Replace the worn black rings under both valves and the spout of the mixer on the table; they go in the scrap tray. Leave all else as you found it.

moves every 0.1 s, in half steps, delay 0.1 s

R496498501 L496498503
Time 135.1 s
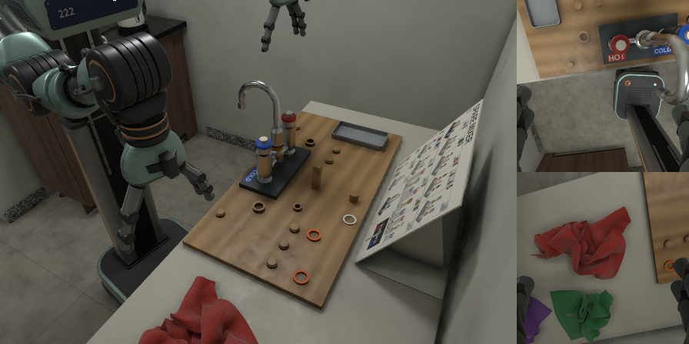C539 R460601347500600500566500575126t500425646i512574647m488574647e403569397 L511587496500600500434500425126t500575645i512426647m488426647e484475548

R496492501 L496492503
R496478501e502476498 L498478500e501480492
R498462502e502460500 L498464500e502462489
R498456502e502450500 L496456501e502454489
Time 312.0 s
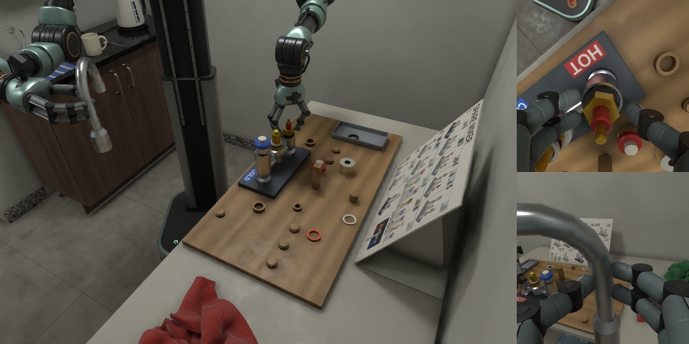C539 R409588409597517482481500402012t500485644i512515645m488514645e357588499 L516649480500600500597501524041t500530645i512472646m488472646e539577556

L498498502500618498500
L498496502500620500500
L498496502500618500500
L498498502500606500500
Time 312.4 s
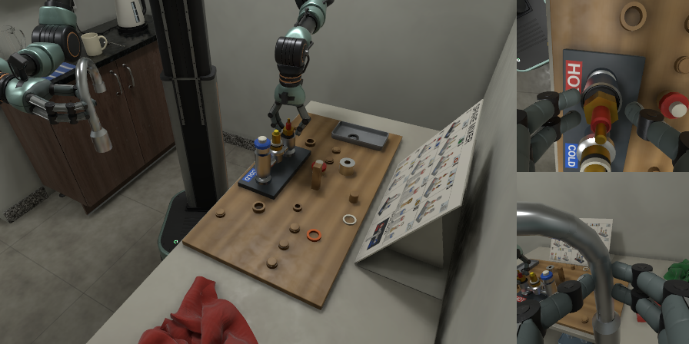C539 R409587409597517482481500402012t500485644i512515645m488514645e357588499 L516649480500600500575500434041t500530645i512472646m488472646e538577556

L498498502500588500500
L498498502500552500500
L498498502498522500500
hold
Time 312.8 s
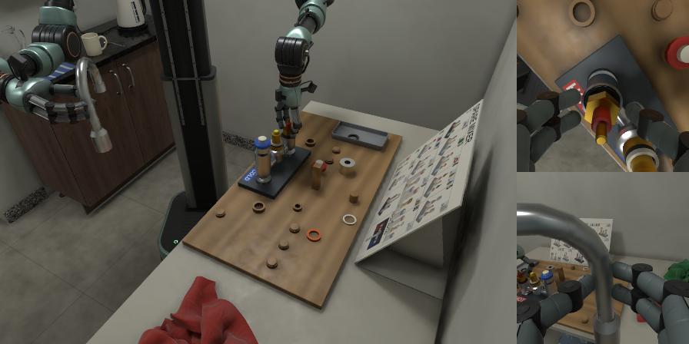C539 R409588409597517482481500402012t500485644i512515645m488514645e357588499 L516649480500600500533500405041t500530645i512472646m488472646e538577556

hold
L498498502500496500500t500497500i500504500m500503500
L498498502500494500500t500489500i500511500m500511500
L500498502500494500500t500489500i500511500
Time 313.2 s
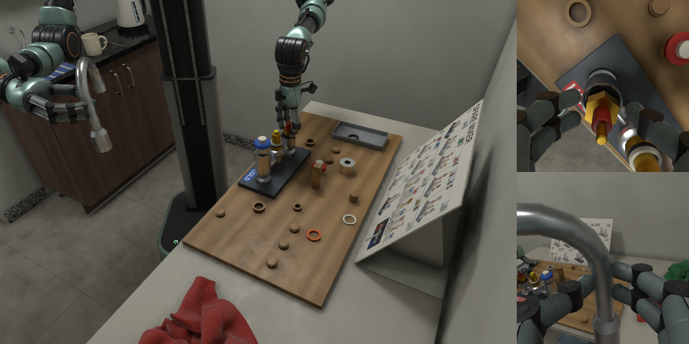C539 R409587409597517482481500402012t500485644i512515645m488514645e357588499 L515649480500600500533500405040t500529645i512472646m488472646e538577556

L500498502500494500500t500496500i500503500m500502500
L498498502500494498500t500486494i500511496m500511496
L498498502500490498500t500472486i500522491m500522491
L500496502500466500500t500464478i500529486m500530486
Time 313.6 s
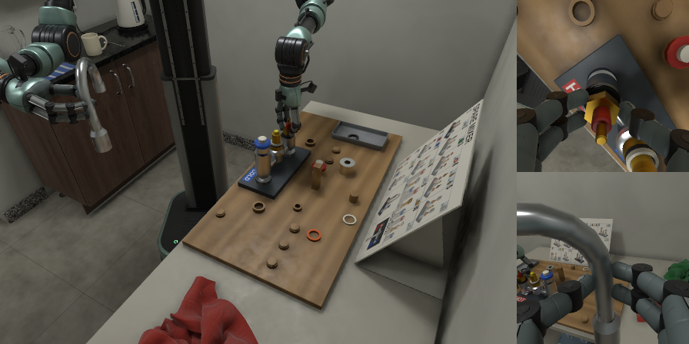C539 R409587409597517482481500402012t500485644i512515645m488514645e357588499 L515649480500600500537500407025t500521645i512479646m488479646e538577556

L501496504500438500500t500466480m500526488
L501496504500410500500t500465479i500530486m500527488
L501494506500392500500t500466480
L501494506500384500500
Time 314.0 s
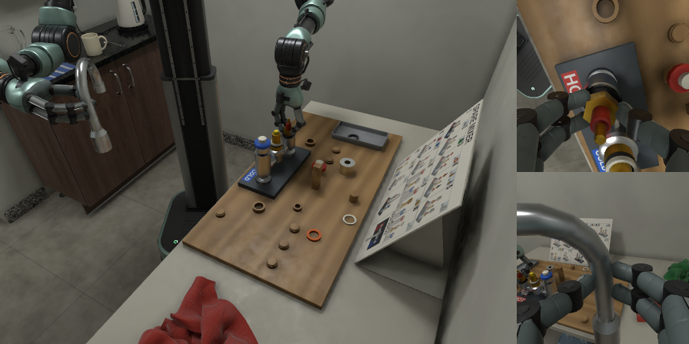C539 R409588409597517482481500402012t500485644i512515645m488514645e357588499 L516650480500600500571500430020t500519644i512481646m488482645e538577556

L499494506500378498500
L499494506500380498500
L499494506500378500500
L499494504500382500500
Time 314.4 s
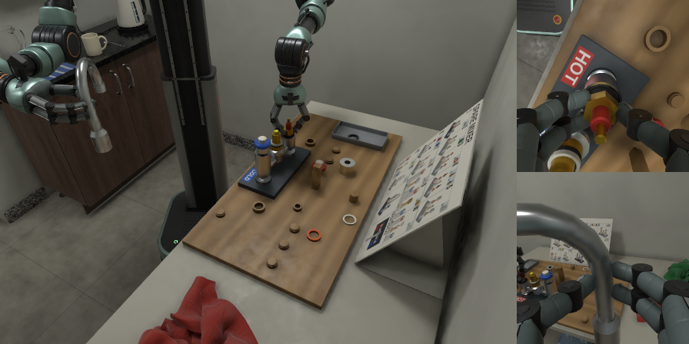C539 R409588409597517482481500402012t500485644i512515645m488514645e357588499 L516650480500600500600500508020t500519644i512481646m488482645e538577556

L499492504500380498500
L499492504500380498500
L497492505500382500500
L497492505500382500500
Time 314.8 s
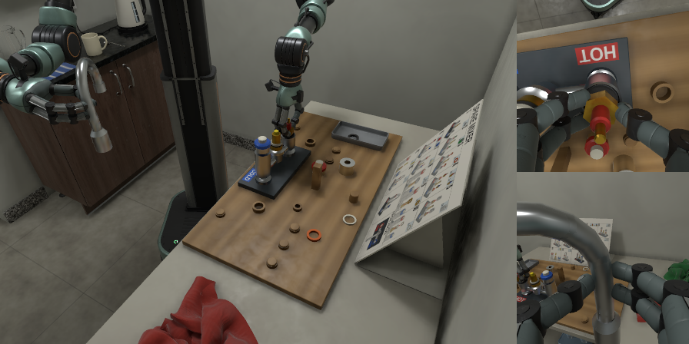C539 R409588409597517482481500402012t500485644i512515645m488514645e357588499 L516649481500600500549500587020t500518644i512481646m488482645e539577556

L498492502500380500500
L498492502500378498500
L498492502500380498500
L498492502500380500500
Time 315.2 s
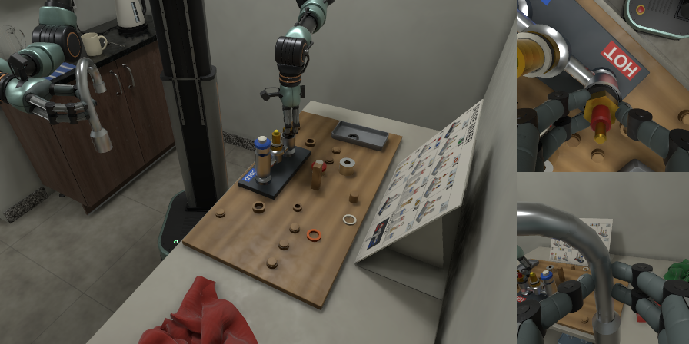C539 R409588409597517482481500402012t500485644i512515645m488514645e357588499 L515649481500600500465500594020t500519644i512481646m488483645e538577556

L498492500500382500500
L498492500500378500500
L498490500500378500500
L500490500500380500500
